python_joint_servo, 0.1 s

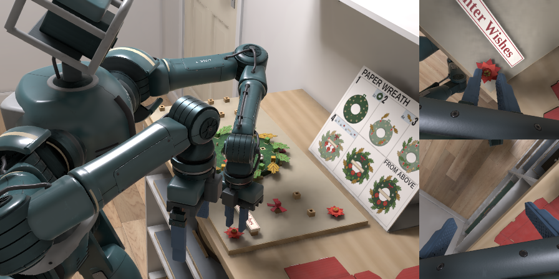R joints 127 57 -98 114 -61 103 -120, 363 -235 1150, 0 0 -100, 0 100 0, 110. L joints 94 40 -109 123 83 -75 -23, 355 132 895, 1 1 -100, 96 -28 1, 24. Torso joints 397. Base. Camera 606 -987 1778, -24 83 -50, 95 30 3
right.servo_j([2.223, 0.987, -1.709, 1.996, -1.072, 1.790, -2.101])
right.gripper.move(0.110)
left.servo_j([1.649, 0.703, -1.902, 2.149, 1.457, -1.310, -0.403])
left.gripper.move(0.024)
torso.move(0.397)
base.move(0.000, 0.000, 0.000)

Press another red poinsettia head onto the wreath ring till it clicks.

left.servo_j([1.640, 0.707, -1.905, 2.153, 1.450, -1.302, -0.401])
